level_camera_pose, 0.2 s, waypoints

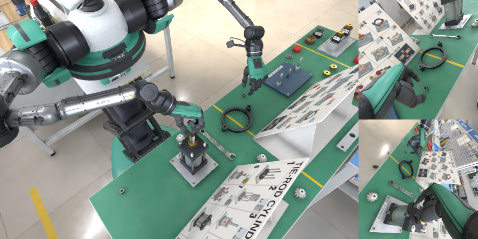R -3 583 386, 14 93 -33, 90 2 44, 1, tips 13 36 124, 16 61 125, 6 44 74, -9 40 66, -21 39 59. L 236 688 663, -13 99 -3, -24 0 97, 21, tips 15 -21 124, 15 -72 125, 6 -43 73, -10 -40 66, -21 -39 59. Base. Camera 733, -6 80 60, 100 8 0
R499646347514593467590502544001t500500500i500500500m500500500r500500500l500500500 L559672416487599497476500597021t500500500i500500500m500500500r500500500l500500500 B500500500

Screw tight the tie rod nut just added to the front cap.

R500645346487593465596502471001t503514495i502487495m500500495r500500496l501501495 B499499500
